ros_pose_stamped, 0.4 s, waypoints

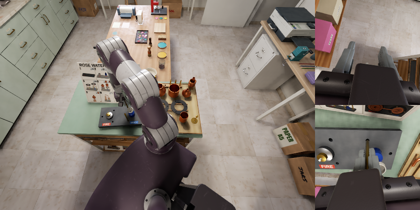R 413 -310 112, -1 0 -100, -63 -77 0, 9. L 354 393 245, 58 40 -71, 58 -82 1, 52. Base. Head -55 60. Camera -20 -55 874, 28 -41 -86, -82 -57 0
right_pose: {position: {x: 0.4132, y: -0.3101, z: 0.1118}, orientation: {x: -0.942, y: 0.337, z: 0.005, w: 0.000}}
right_gripper: {position: 0.0091}
left_pose: {position: {x: 0.3544, y: 0.3933, z: 0.2447}, orientation: {x: -0.882, y: -0.281, z: -0.362, w: 0.111}}
left_gripper: {position: 0.0517}
base: {forward: 0.0000, left: 0.0000, turn_left: 0.000}
head: {pan: -0.968, tilt: 1.044}

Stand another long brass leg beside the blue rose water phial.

right_pose: {position: {x: 0.4132, y: -0.3101, z: 0.0918}, orientation: {x: -0.940, y: 0.341, z: -0.001, w: 0.000}}
right_gripper: {position: 0.0002}
left_pose: {position: {x: 0.3545, y: 0.3928, z: 0.2449}, orientation: {x: -0.883, y: -0.278, z: -0.362, w: 0.112}}
base: {forward: 0.0002, left: 0.0001, turn_left: 0.000}
